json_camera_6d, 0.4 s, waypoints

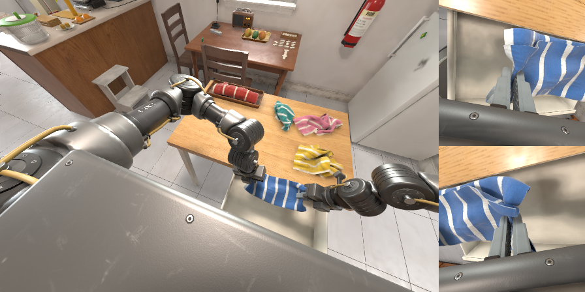R 322 201 578, -24 32 92, 89 45 8, 5. L 142 140 617, 33 51 80, 87 15 -46, 6. Base. Camera 1519, 0 -54 -84
{"right": {"position": [0.322, 0.201, 0.578], "rotation": [0.385, -0.836, 0.392, 0.890, 0.448, 0.081], "gripper": 0.005}, "left": {"position": [0.142, 0.140, 0.617], "rotation": [0.354, -0.849, 0.392, 0.874, 0.151, -0.462], "gripper": 0.006}, "base": [0.000, 0.000, 0.000]}

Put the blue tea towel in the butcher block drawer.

{"right": {"position": [0.349, 0.248, 0.601], "rotation": [0.391, -0.861, 0.325, 0.895, 0.438, 0.081], "gripper": 0.004}, "left": {"position": [0.168, 0.187, 0.640], "rotation": [0.339, -0.879, 0.335, 0.872, 0.160, -0.463], "gripper": 0.004}, "base": [0.000, 0.000, 0.000]}
